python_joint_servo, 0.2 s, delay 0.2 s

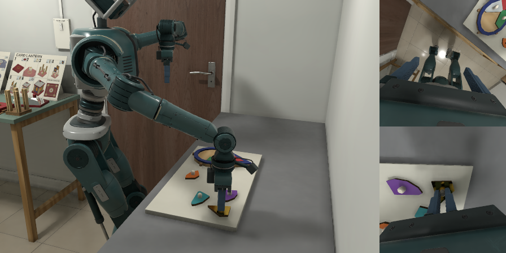R joints 75 67 -100 64 -84 66 2, 455 -546 40, 0 0 -100, -10 -100 0, 13. L joints 103 27 -80 127 -71 96 -78, 283 58 301, 0 0 -100, 0 -100 0, 110. Torso joints 432. Base. Camera 319 -1470 607, 4 94 -33, 100 -4 2
right.servo_j([1.314, 1.175, -1.754, 1.119, -1.472, 1.150, 0.031])
right.gripper.move(0.013)
left.servo_j([1.791, 0.473, -1.390, 2.224, -1.244, 1.670, -1.357])
left.gripper.move(0.110)
torso.move(0.432)
base.move(0.000, 0.000, 0.000)

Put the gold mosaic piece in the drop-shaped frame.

right.servo_j([1.394, 1.223, -1.732, 1.242, -1.521, 1.240, 0.167])
right.gripper.move(0.000)
